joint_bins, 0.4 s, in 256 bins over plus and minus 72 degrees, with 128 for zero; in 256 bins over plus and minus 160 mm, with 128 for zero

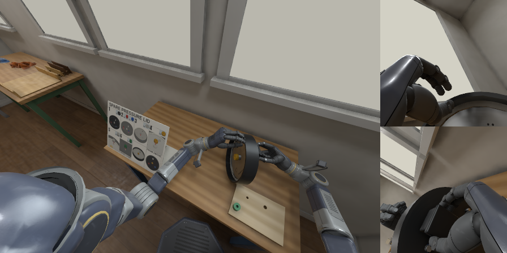R joints 73 37 -74 59 135 -80 -13, 476 -221 1045, -20 97 11, 98 20 -1, 48, tips 15 16 124, 23 79 125, 6 79 125, -10 42 57, -22 42 51. L joints -2 22 -25 62 139 -69 -111, 461 -124 1111, 8 -99 -7, -6 6 -100, 14, tips 15 -32 124, 23 -61 125, 6 -61 125, -10 -42 58, -22 -41 52. Torso joints 698. Base. Camera 111 16 1557, 65 15 -74, 23 -97 0

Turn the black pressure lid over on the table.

137 131 116 152 115 146 136 89 128 128 128 128 128 128 128 128 128 128 128 128 128 128 128 149 109 123 183 90 150 187 79 128 127 129 128 129 129 128 128 128 128 129 132 127 128 129 128 128 128 128
